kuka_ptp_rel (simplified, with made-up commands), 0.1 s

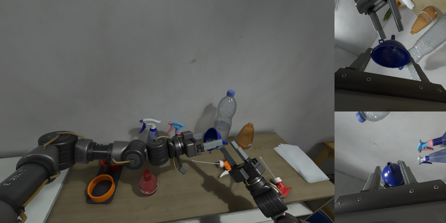R joints 31 50 -76 110 47 14 -33, 534 -191 206, 68 57 45, 24 41 -88, 46. L joints 70 22 -97 106 15 -14 -86, 537 -120 242, 37 -93 1, 84 33 -43, 84. Torso joints 673. Camera 129 8 630, 83 8 -56, 10 -100 0

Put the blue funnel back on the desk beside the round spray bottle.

R: PTP_REL {A1 0.47, A2 -0.53, A3 0.17, A4 -0.34, A5 -0.43, A6 -0.43, A7 0.06}
L: GRIP(80.6)
